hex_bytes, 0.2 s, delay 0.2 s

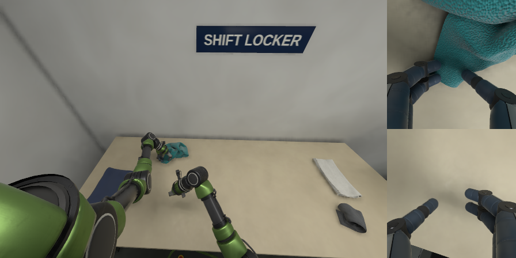R -74 738 300, -12 97 23, 93 2 38, 40, tips 0 -29 146, 12 28 147, -12 28 147. L -218 850 587, 5 100 0, 100 -5 -7, 30, tips 0 24 145, 12 -24 146, -12 -23 147. Base. Head 15 42. Camera 1670, 0 67 74, 100 0 0

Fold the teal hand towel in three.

800800800800800800AF4800800800800800800800800800803802808800800800FFB8007B07DD8008527EA80084A7E8800800800800800
